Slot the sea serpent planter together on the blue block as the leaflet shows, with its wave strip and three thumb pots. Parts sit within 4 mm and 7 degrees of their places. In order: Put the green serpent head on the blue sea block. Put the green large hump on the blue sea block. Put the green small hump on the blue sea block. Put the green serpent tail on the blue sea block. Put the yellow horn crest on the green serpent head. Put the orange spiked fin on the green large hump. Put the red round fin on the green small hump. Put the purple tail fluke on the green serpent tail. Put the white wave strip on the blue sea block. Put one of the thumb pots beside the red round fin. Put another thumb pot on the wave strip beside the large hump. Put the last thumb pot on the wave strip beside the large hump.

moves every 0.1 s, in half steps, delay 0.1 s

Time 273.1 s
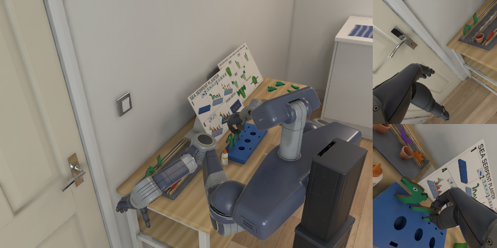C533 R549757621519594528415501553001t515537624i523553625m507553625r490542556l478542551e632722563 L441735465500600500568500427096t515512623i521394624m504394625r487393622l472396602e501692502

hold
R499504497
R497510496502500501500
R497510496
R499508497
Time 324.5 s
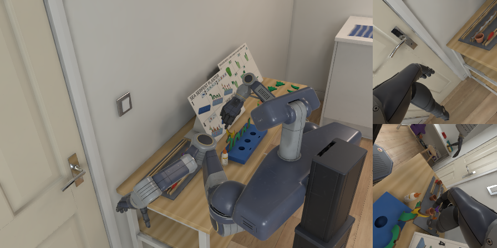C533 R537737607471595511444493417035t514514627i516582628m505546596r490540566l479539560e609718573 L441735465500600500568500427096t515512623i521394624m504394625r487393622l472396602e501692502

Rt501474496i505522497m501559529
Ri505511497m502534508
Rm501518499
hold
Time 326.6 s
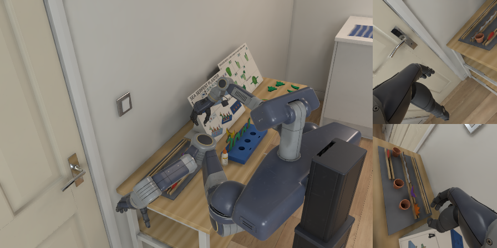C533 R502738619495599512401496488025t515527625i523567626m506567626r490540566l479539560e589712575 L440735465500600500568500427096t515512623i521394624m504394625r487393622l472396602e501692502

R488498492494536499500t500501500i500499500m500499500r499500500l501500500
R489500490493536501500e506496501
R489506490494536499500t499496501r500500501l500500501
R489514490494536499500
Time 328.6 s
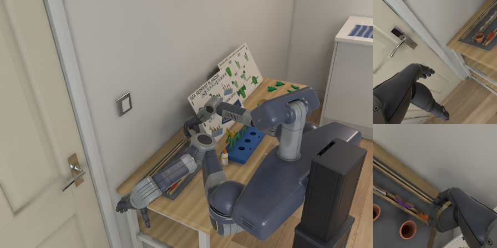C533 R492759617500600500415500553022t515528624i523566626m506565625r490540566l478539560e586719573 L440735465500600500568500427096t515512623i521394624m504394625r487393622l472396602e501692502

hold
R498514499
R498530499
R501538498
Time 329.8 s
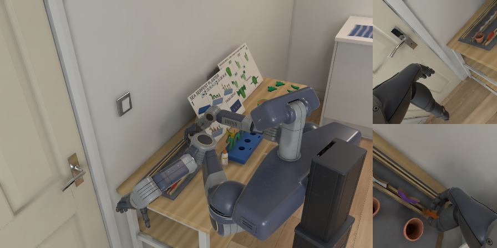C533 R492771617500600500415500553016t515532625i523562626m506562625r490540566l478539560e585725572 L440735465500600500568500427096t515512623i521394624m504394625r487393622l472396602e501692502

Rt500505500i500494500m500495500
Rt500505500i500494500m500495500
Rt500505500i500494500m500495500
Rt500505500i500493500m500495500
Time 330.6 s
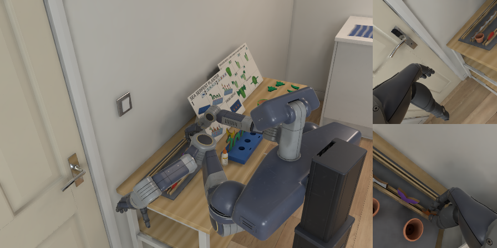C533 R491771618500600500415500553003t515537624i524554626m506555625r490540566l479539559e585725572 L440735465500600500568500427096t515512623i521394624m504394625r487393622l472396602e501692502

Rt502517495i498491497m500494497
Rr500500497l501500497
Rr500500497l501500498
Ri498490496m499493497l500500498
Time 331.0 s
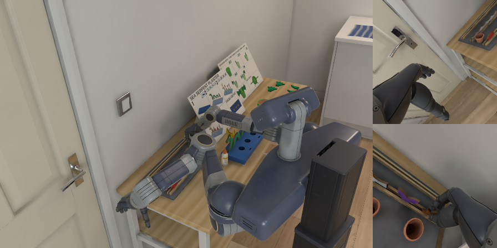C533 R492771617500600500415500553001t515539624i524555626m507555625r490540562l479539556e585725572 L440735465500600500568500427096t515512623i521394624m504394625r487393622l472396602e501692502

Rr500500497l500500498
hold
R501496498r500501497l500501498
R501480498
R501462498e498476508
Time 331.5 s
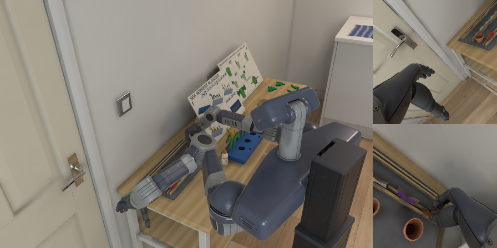C533 R492770617500600499415500553001t515538625i525554626m506555625r490540558l479540553e585724572 L440735465500600500568500427096t515512623i521394624m504394625r487393622l472396602e501692502

R502460496r499501498l500501498
R502468496
R501482498
Rt502515494r500502499
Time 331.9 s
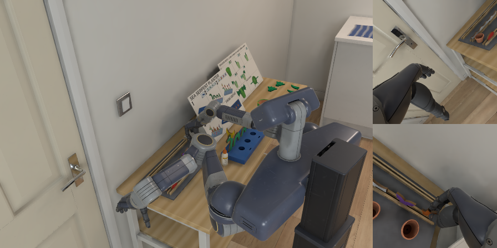C533 R492763617500600500415500553001t515538625i525554626m506555626r490541556l478541551e585720573 L441735465500600500568500427096t515512623i521394624m504394625r487393622l472396602e501692502

hold
hold
R501476498
R501450498
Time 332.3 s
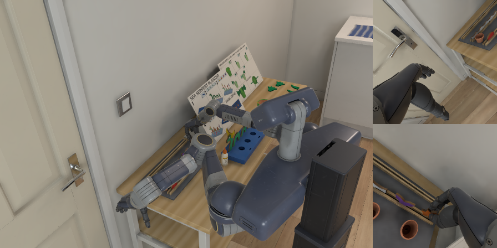C533 R492763617500600499415500553001t515538624i525554626m506555625r490543556l478541551e585720573 L440735465500600500568500427096t515512623i521394624m504394625r487393622l472396602e501692502

R499424497
R502412496500502500500
R514414498501512498500e501454507
R530426499501522498500e516454508
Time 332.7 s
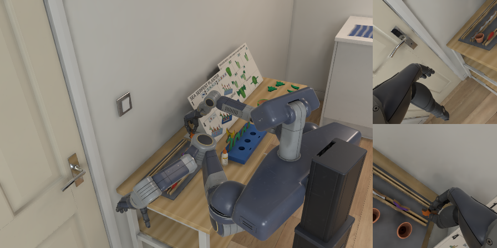C533 R492746617500600500416500554001t515538624i525554626m506555625r490543556l478541551e585711575 L440735465500600500568500427096t515512623i521394624m504394625r487393622l472396602e501692502

R539450501500530500500
R542474500500534500500
R544490501500534500500
R544496501500534500500
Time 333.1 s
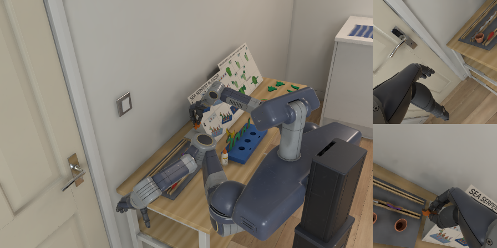C533 R500737618500600500431500572001t515538624i525554626m506555625r490543556l478541551e592707576 L441735465500600500568500427096t515512623i521394624m504394625r487393622l472396602e501692502

R545498499501536498500
R545498499501536498500
R544498501498536499500e518492500
R544498501498534499500e515486501
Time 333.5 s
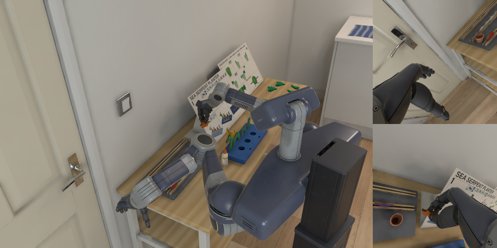C533 R510737619500600500453500588001t515538624i525554626m506555625r490543556l478541551e597706576 L440735465500600500568500427096t515512623i521394624m504394625r487393622l472396602e501692502

R547498500501534498500
R545498499501536498500
R544498501498536499500
R544498501498534499500
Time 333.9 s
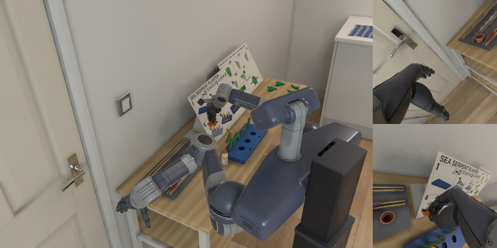C533 R520737619500600500479500598001t515538624i525554626m506555625r490543556l478541551e601705576 L441735465500600500568500427096t515512623i521394624m504394625r487393622l472396602e501692502

R545498499501534498500
R545498499501536498500
R545498499500536500500e504494500
R543500499498534499500e504492500
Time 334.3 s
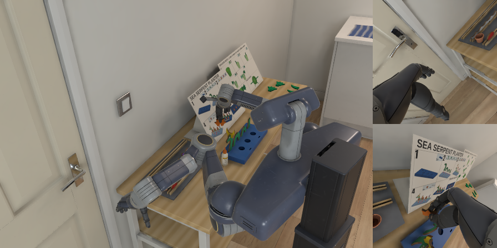C533 R530737620500600500506500600001t515538624i525554626m506555625r490543556l478541551e603705576 L440735465500600500568500427096t515512623i521394624m504394625r487393622l472396602e501692502

R544500501499534497500t503515495i497490496m499492496e507494499
R544498501501536498500
R544496501500536500500
R545498499500536500500
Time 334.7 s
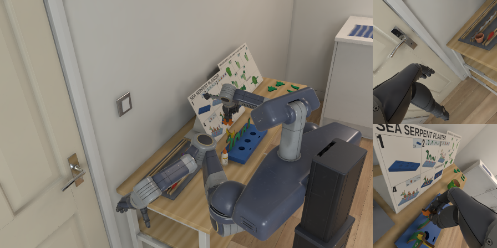C533 R540737621501600499532500595001t515538624i525554626m506555625r490543556l478541551e605704576 L440735465500600500568500427096t515512623i521394624m504394625r487393622l472396602e501692502

R545502499498534499500
R540510500498532499500e504490500
R527530500501522498500e507492499
R513548500501510498500e505510498
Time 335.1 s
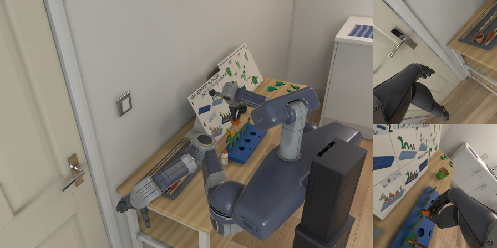C533 R549739621500600499555501583001t515538624i525554626m506555625r490543556l478541551e607703575 L441735465500600500568500427096t515512623i521394624m504394625r487393622l472396602e501692502

R504548497e505520498
R499536497
R499516497
hold
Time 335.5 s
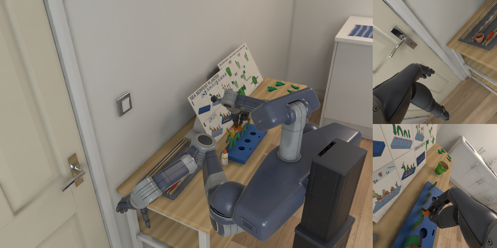C533 R550748622501600498557501582001t515538624i525554626m506555625r490543556l478541551e608707575 L441735465500600500568500427096t515512623i521394624m504394625r487393622l472396602e501692502

hold
hold
R499506497502500501500
R496514498504498500500
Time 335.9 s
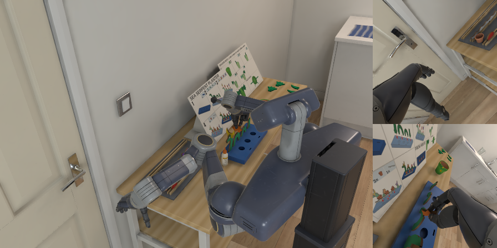C533 R550748622501600499557501582001t515538624i525554626m506555625r490543556l478541551e608707575 L441735465500600500568500427096t515512623i521394624m504394625r487393622l472396602e501692502

R496516498
R499514497
R501514498
R501514498
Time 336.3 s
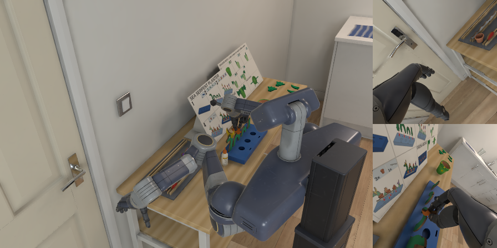C533 R549752622501600500556499583001t515538624i525554626m506555625r490543556l478541551e608710575 L440735465500600500568500427096t515512623i521394624m504394625r487393622l472396602e501692502

R502514496
R500514496
R499508497
hold
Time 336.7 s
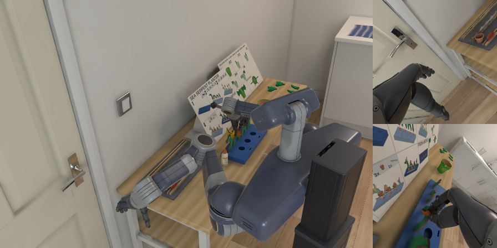C533 R549756622501600500556499583001t515538624i525554626m506555625r490543556l478541551e608711574 L441735465500600500568500427096t515512623i521394624m504394625r487393622l472396602e501692502

hold
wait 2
Rt502508498i498495498m500496498
R501498498t500501500i500499500m500499500
Rt500499500i500502500m500502500
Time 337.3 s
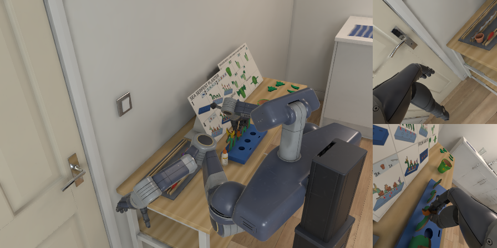C533 R549756622501600500556499583002t515538625i524554626m506555625r490543556l478541551e608711574 L441735465500600500568500427096t515512623i521394624m504394625r487393622l472396602e501692502

Rt500498500i500503500m500503500
Rt500497500i500504500m500504500
Rt500492500i500509500m500507500r500499502l500499501
Rt500494500m500507500r500497503l501497503
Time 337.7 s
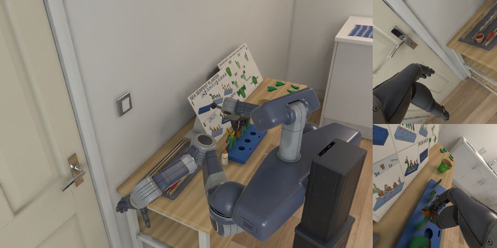C533 R549756622501600500556499583008t515535625i524558626m506558626r490543556l478541551e608711574 L440735465500600500568500427096t515512623i521394624m504394625r487393622l472396602e501692502

Rr500498506l501498505
Ri499502500r500499504
hold
Rr500500502l500500502
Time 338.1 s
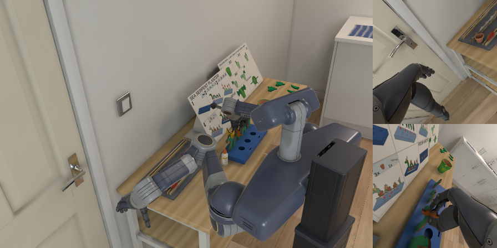C533 R549756622501600500556499583020t515530625i524565626m506565625r490541561l479539556e608711574 L441735465500600500568500427096t515512623i521394624m504394625r487393622l472396602e501692502

hold
Rr500500502l500500502
Rr500500502
Rr500500502l501500502
Rr500500502
Rl500500501
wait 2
R501480498
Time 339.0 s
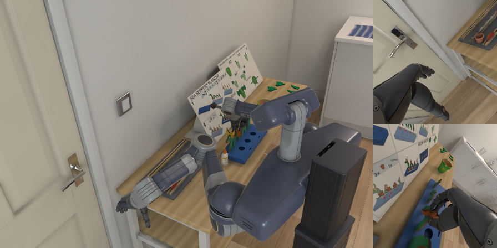C533 R549756622501600500556499583020t515529625i523565626m506565625r490541565l478539559e608711574 L441735465500600500568500427096t515512623i521394624m504394625r487393622l472396602e501692502

R502460496e496478503
R506442492e501468503
R512430488e511460501
R515428487e512444499 Le500502500
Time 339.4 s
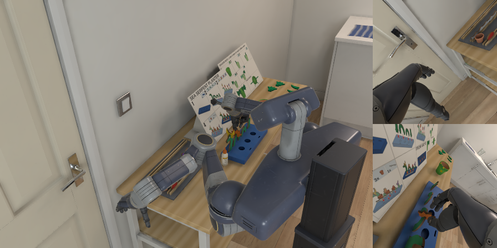C533 R550746621501600501556499583020t515529625i523565626m506565625r490541565l478539559e609705575 L440735465500600500568500427096t515512623i521394624m504394625r487393622l472396602e501692502

R516434490e515434496
R513452491e512442494
R509468491e506466496
R503484495e501484498
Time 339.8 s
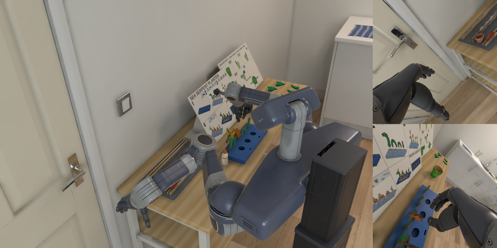C533 R554734619501600501556499583020t515529625i523565626m506565625r490541565l478539559e612693574 L441735465500600500568500427096t515512623i521394624m504394625r487393622l472396602e501692502

hold
hold
hold
hold
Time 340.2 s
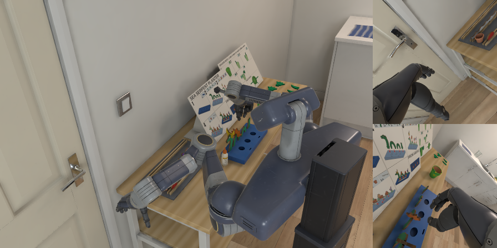C533 R554733619501600500556499583020t515529625i523565626m506565625r490541565l478539559e612692574 L441735465500600500568500427096t515512623i521394624m504394625r487393622l472396602e501692502

Rt500496501i500506501m500496497
Rt500483502i498519502m499485485
Rt500469501i498532501m499479468
Rt500465497i494533497m500486460
Rt500474496i494522495m501494466
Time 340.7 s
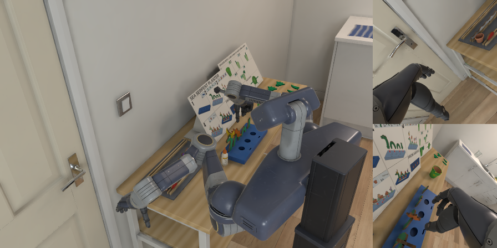C533 R554733619501600500556499583053t515501626i521596627m505544594r490541565l478539559e612692574 L441735465500600500568500427096t515512623i521394624m504394625r487393622l472396602e501692502

Ri494510497m501500482
Rm501500492
hold
hold
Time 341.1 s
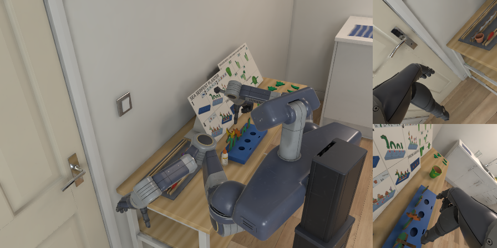C533 R554733619501600500556499583072t515488623i515605624m506544575r490541565l478539559e612692574 L441735465500600500568500427096t515512623i521394624m504394625r487393622l472396602e501692502

hold
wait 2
R486488484501492503500t500512501i500486502e501488498
R468480469502482505500t500516501i500482502e499480497
R456474458504474506500t500514501i500484501
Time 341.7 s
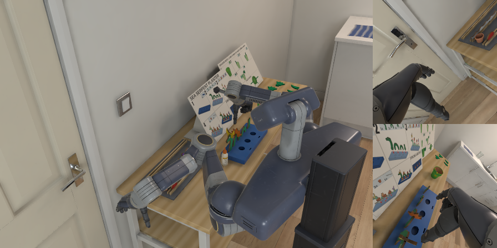C533 R550731616499600501551500586056t515498624i515594626m506544575r490541565l478539559e613690573 L441735465500600500568500427096t515512623i521394624m504394625r487393622l472396602e501692502

R447472450505468509500t500512500i500489500
R441478447504466511500t500513500i500489500
R441484447502466510500t500513500i500488500e492502503
R441490447501468512500t500511500i500488500e493492501
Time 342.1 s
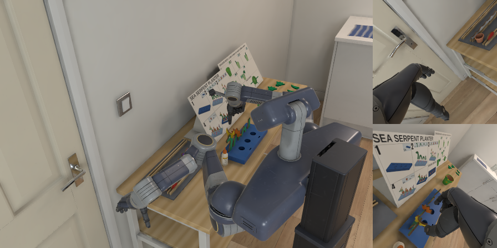C533 R538727605492600502527500596033t515513625i515579626m506544575r490541565l478539559e612690574 L440735465500600500568500427096t515512623i521394624m504394625r487393622l472396602e501692502

R443494448501468512500t500509500i500488500e491490500
R443496448501466512500t500509500i500494500e488506503
R442498450501466512500t500509500i500494500e487514505
R442500450499466511500t500501499i500495499e484514506
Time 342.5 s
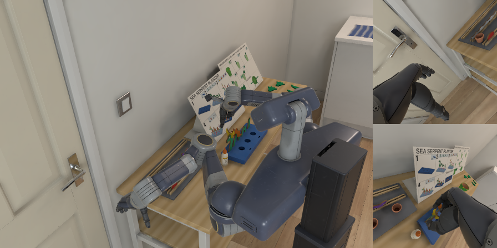C533 R524726594483599500502500600017t515524625i515569626m506544574r490541565l478539559e610690574 L440735465500600500568500427096t515512623i521394624m504394625r487393622l472396602e501692502

R443500448499466511500t501506499i501489498m500500498r500500499l501501498e479518506
R443498448499466511500t500501500i500498500m500499500r500500501l501500500e474532507
R442498450499466511500t500507499i500496499m500500499r500500499l501500500e474534507
R442500450497468510500t500501501i499504501m500500501r500500501l500500501e471524506
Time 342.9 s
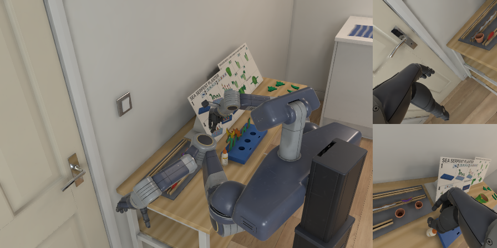C533 R511726583476597494476500597010t515528624i516562625m506543574r490541565l479539559e605695575 L440735465500600500568500427096t515512623i521394624m504394625r487393622l472396602e501692502

R442500450496468509500e473518505
R442498450495466511500e470522503
R441498451495466511500t500499500e468524502
R441500451495466511500e468520502
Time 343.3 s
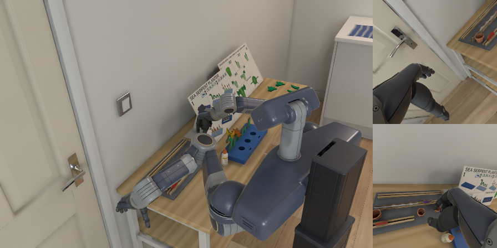C533 R498726571472595484452501588011t515529625i515565625m506544574r490541566l479539559e598700576 L440735465500600500568500427096t515512623i521394624m504394625r487393622l472396602e501692502

R442504450495466511500e469522500
R442516450496468509500
R441534451496468509500
R449558458494472508500
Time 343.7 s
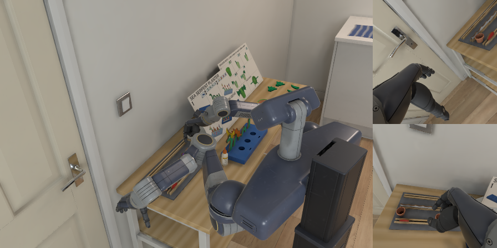C533 R485730560472592473431500573011t515528625i515565625m506544574r490541566l479539559e590706576 L440735465500600500568500427096t515512623i521394624m504394625r487393622l472396602e501692502

R459578465495476506500e479556492
R466588470496480505500e485556490
R468590474496482505500e486558487
R472586475496484505500e487554485
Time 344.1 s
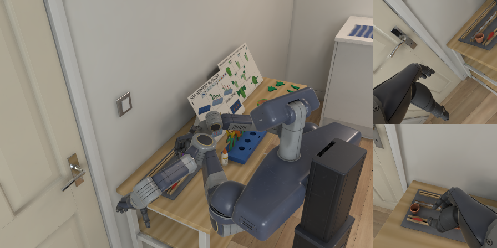C533 R476748553474590464420501560011t515528625i515565625m506544574r490541566l479539559e586718574 L440735465500600500568500427096t515512623i521394624m504394625r487393622l472396602e501692502

R474578476497486505500e486548484
R481558484498490504500e488534488
R490536488499494502500
R496516494
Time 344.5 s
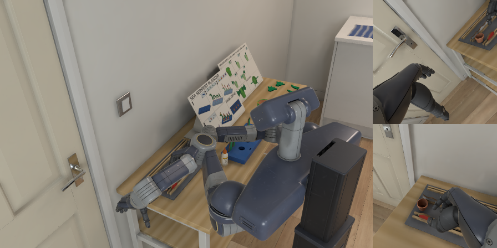C533 R472762549475588460415500553011t515528625i515565625m506544574r490541566l479539559e584726571 L440735465500600500568500427096t515512623i521394624m504394625r487393622l472396602e501692502

hold
R501498498500500500500
hold
R501500498
R498512495
R494524488500498500500
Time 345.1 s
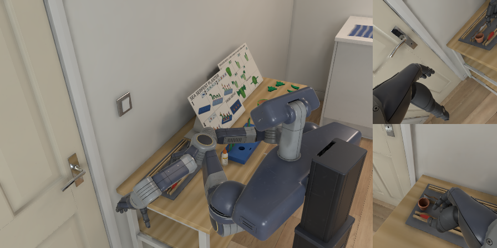C533 R471763549475588460415500553011t515528625i515565625m506544574r490541566l479539559e583727571 L440735465500600500568500427096t515512623i521394624m504394625r487393622l472396602e501692502

R492530485
R492530485
R494526486
R495518491
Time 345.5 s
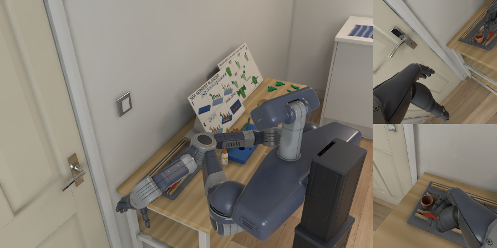C533 R469769546476588460415500552011t515528625i515565625m506544574r490541566l479539559e582731569 L440735465500600500568500427096t515512623i521394624m504394625r487393622l472396602e501692502

R498508495
R502502496
hold
R501498498t500505500i501496500
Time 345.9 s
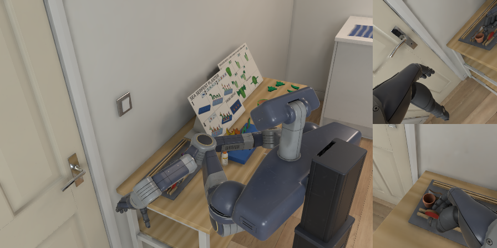C533 R469771545475588460415500552011t515528625i515565625m506544574r490541566l479539559e581732568 L440735465500600500568500427096t515512623i521394624m504394625r487393622l472396602e501692502

Rt500506500i501495500
Ri501495500
Rt500505500i500495500
Rt500505500i500495500
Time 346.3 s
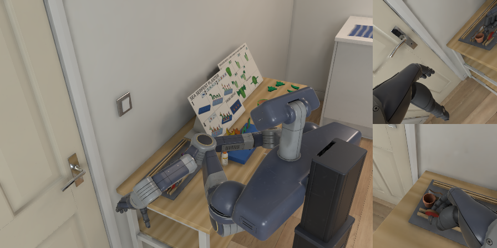C533 R469771545475588460415500552003t515534625i516560626m506544574r490541566l479539559e581732568 L440735465500600500568500427096t515512623i521394624m504394625r487393622l472396602e501692502

Rt500505500i500495500
Rt500505500i501494500
Rt500501500i501497500
Rt500506497i501493497m500500499r500500499
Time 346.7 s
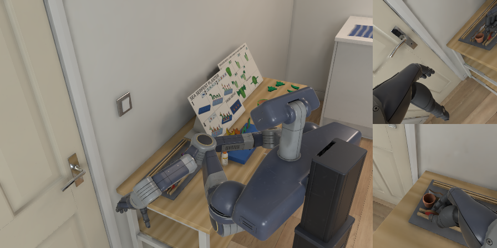C533 R469771545475588460415500552000t515538625i516556627m506544574r490541566l479539559e581732568 L440735465500600500568500427096t515512623i521394624m504394625r487393622l472396602e501692502

Rt501512495i502488494m500500497r500500497l500500497
Rt501516493i502485493l501500497
Rt501515494m500500497r500500497
Rt501514495m500500497r500500497l501501498
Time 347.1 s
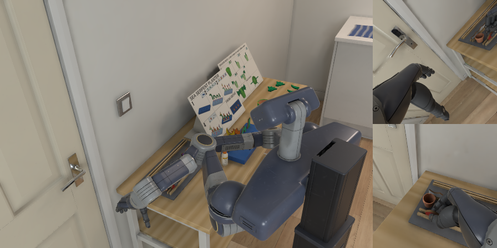C533 R469771545475588460415500552000t515539624i516555625m506544572r490541563l479539557e581732568 L440735465500600500568500427096t515512623i521394624m504394625r487393622l472396602e501692502

Rm500500497l500500498
Rm500500497r500500497l500500498
R501496498m500500497r500500497l500500498
R501480498e497488505
R501464498t502514495m500500497r500501497l500501498e496478509
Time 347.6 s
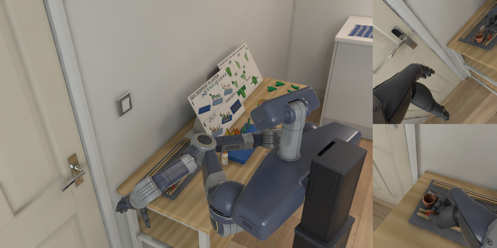C533 R469771545475588460415500552000t515539624i516554625m507544567r490540559l479540554e581731569 L440735465500600500568500427096t515512623i521394624m504394625r487393622l472396602e501692502

R503462499e496478509
R503468499
R501480498m500501498r499501499l500501499
hold
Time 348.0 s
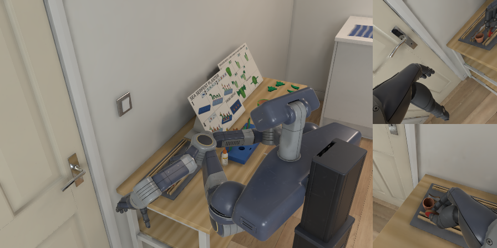C533 R469763546475588460415500552000t515539624i516554625m507544565r490541557l479541552e581727570 L440735465500600500568500427096t515512623i521394624m504394625r487393622l472396602e501692502

hold
hold
hold
R507480503500502500500
R514458511500506500500
